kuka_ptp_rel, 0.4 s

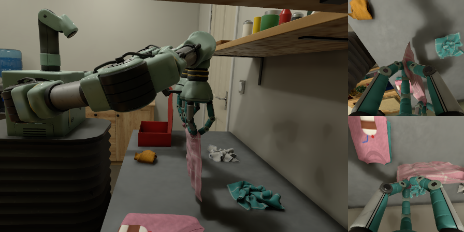R joints 103 38 -80 91 -132 139 127, 516 -225 261, 0 0 -100, 58 82 0, 7, tips 0 1 144, 13 10 145, -14 9 144. L joints 115 2 -99 70 -101 111 40, 516 -43 261, -1 0 -100, 99 17 -1, 0, tips 0 9 148, 5 -4 148, -5 -5 148. Torso joints 309. Base. Camera 386 -898 443, 10 98 -20, 100 -9 4

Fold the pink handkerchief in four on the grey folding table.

R: GRIP(0.0)
L: GRIP(18.2)
